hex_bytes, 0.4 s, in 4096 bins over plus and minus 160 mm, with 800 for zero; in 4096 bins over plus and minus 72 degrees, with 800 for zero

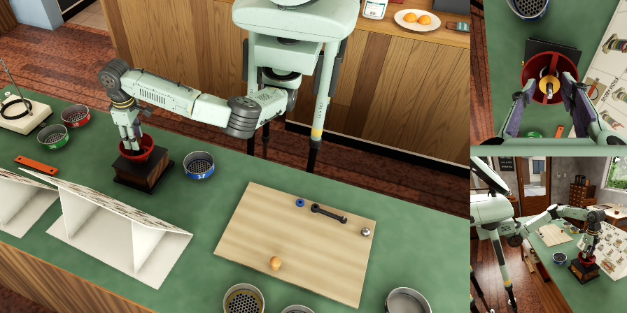R -340 843 859, 0 100 0, -21 0 -98, 46. Base. Camera 1812, -2 74 68, 100 2 0

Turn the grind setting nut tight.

7F98038057FE7FF50ECC0800800800
